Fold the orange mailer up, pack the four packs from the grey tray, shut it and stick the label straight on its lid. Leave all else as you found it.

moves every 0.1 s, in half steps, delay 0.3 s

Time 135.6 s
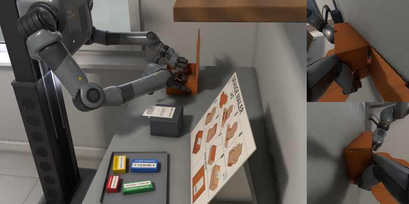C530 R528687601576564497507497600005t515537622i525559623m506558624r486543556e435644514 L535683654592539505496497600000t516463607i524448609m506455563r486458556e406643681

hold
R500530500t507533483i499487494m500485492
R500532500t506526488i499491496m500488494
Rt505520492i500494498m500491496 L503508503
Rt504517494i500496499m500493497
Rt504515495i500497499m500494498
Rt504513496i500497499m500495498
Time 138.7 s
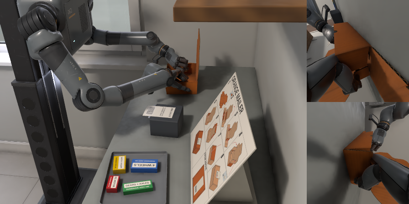C530 R528687602576565497507497600003t515538622i524557623m506557624r486543556e435644515 L536683654592539505496497600000t516463608i524448609m506455563r486458556e405643681

hold
R501524496t507532483i499488494m500484491
R501528496t506526488i499491496m500488493
Rt505520492i500494498m500491496
R501528496t504517494i500496499m500493497
Rt504515495i500497499m500494497
Rt504513496i500498500m500495498
Rt504512496
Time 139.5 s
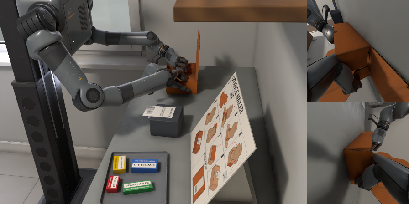C530 R528688602576565497507496600004t515537622i524558623m506558624r486543556e435644515 L535683654592539505496497600000t516463608i524448609m506455563r486458556e406643681

Rt503511496i500499499m500496498
Rt503510497i500499499
hold
Ri500499500m500496499 L501508501503500500500t504480489i498520481
Rt503509497 L501510501501500493500t503484492i499517485r500499500
L500512500500500486500t503489495i499514488
Ri500499500 L499514501501500482500t502491496i499512490
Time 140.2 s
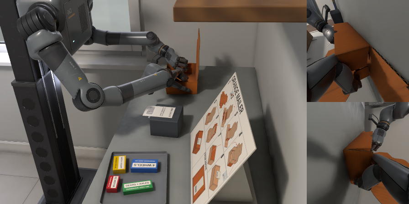C530 R528688602576565497507496600005t515536623i525559623m506558624r486543556e435644515 L535683654592539505496497600000t516463608i524448609m506455563r486458556e405643681

Rt503509498 L499514501502502483500t502492497i499510492
L503520503501502490500t502492495i500507495
L507522504501500496500t501492496i499506496
L510524504500500497500t501493496
L513526501500502497500
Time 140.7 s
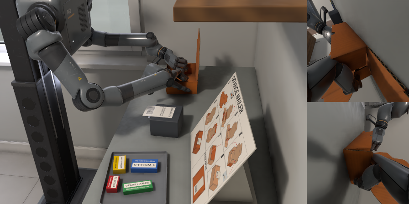C530 R528687602576565497507496600005t515537623i525559624m506558624r486543556e435644515 L535682654595531505496498600000t517464608i524449608m506455563r486457556e404644680

L516526501501502499500t502494497i500505497
L518526501501500499500
L517526502500500497500t502494498e511506494
R501528496 L516522501i500505498e507506493
hold
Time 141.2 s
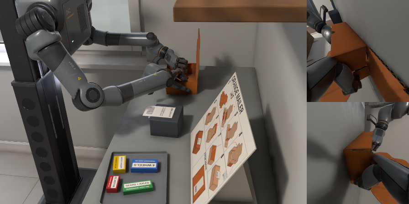C530 R528688602576565497507497600005t515537623i525559624m506558624r486543556e435644515 L536683654593535506495497600000t516465607i524449608m506455563r486457556e406643681

R503528497 L507520501
hold
hold
hold
hold
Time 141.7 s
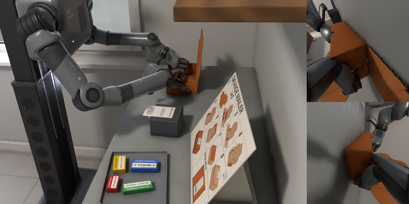C530 R528688602576565497507497600005t515537623i525559624m506558624r486543556e435644515 L537684654593536505495497600000t516465607i524449608m506455563r486457556e407643682

Lt502492497i499506497m500500501r500501501
Lt503485493i499512492m500501502r500501502
L506524503500502497500t505478487i499519486r500501501
L503526503500502503500t505477486i498519484m500500501
L503528503502500504500r500500499
L503530503503500506500i499520484m500500499
Lm500500499
hold
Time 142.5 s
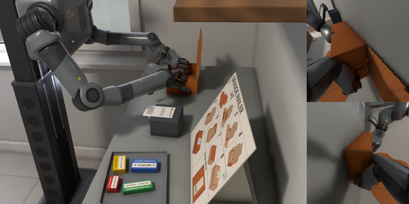C530 R528688602576565497507497600005t515537623i525559624m506558624r486543556e435644515 L537684654592539505496497600000t516464607i524449608m506455565r487458558e408642683

L506526500501502499500
hold
hold
R501532496
R501534496
R501536496
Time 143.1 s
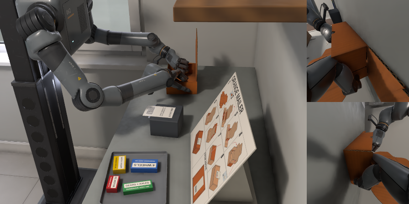C530 R528688602576565497507497600006t515536623i525559624m506558624r486543556e435644515 L536685654591541506495497600000t516464607i524448609m506455564r486458557e408642683

hold
hold
R501536496
R501540496
Rm500497498
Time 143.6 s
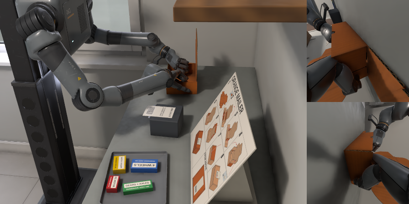C530 R528688602576564497507496600006t515536623i525559624m506558624r486543556e435644515 L536685654591541506495497600000t516464607i524448609m506455564r486458557e408642683

hold
hold
R503544494
R503546494
hold
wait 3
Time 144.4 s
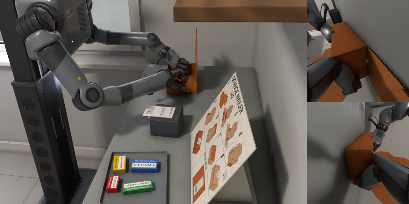C530 R528688602576564497507496600006t514536623i525558624m506558624r486543556e435644515 L536685654591541506495497600000t516464607i524448609m506455564r486458557e408642683

hold
hold
R504516493t504513495i500498499m500495498r500499501e498500490 L506520500502502510500
R505492491t505525489i499492496m500489495r500499502e498498487 L507516498503502520500
R503488489t507536481i499485493m500483491e491500486 L504514493503502514500
